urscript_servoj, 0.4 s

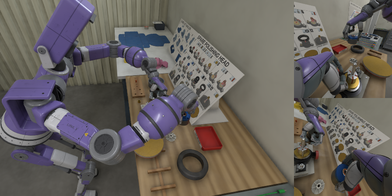R joints 115 45 -64 74 91 -75 -18, 639 -215 154, 0 0 -100, 71 70 0, 51, tips 15 10 125, 24 76 125, 6 76 125, -10 42 56. L joints 115 35 -86 89 104 -45 24, 554 -32 90, -34 -48 -81, -82 57 1, 4, tips 17 -33 107, 18 -60 108, 6 -43 74, -10 -40 66. Torso joints 365. Base. Camera 369 -699 703, 15 75 -65, 98 -17 3
servoj([2.0067, 0.7838, -1.1090, 1.2885, 1.5872, -1.3013, -0.3173]) # right
rq_move(120) # right
set_thumb([0.015, 0.010, 0.125]) # right
set_index([0.024, 0.076, 0.125]) # right
set_middle([0.006, 0.076, 0.125]) # right
set_ring([-0.010, 0.042, 0.056]) # right
servoj([2.0036, 0.6091, -1.4956, 1.5618, 1.8232, -0.7806, 0.4206]) # left
rq_move(246) # left
set_thumb([0.017, -0.033, 0.107]) # left
set_index([0.018, -0.060, 0.108]) # left
set_middle([0.006, -0.043, 0.074]) # left
set_ring([-0.010, -0.040, 0.066]) # left
set_torso([0.365])
set_base([0.000, 0.000, 0.0000])

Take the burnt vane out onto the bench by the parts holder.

servoj([2.0108, 0.7836, -1.1098, 1.2919, 1.5829, -1.3039, -0.3123]) # right
rq_move(159) # right
set_thumb([0.016, 0.029, 0.123]) # right
set_index([0.023, 0.066, 0.124]) # right
set_middle([0.006, 0.067, 0.123]) # right
servoj([1.9922, 0.6109, -1.4936, 1.5647, 1.8229, -0.7697, 0.4163]) # left
set_middle([0.006, -0.044, 0.074]) # left
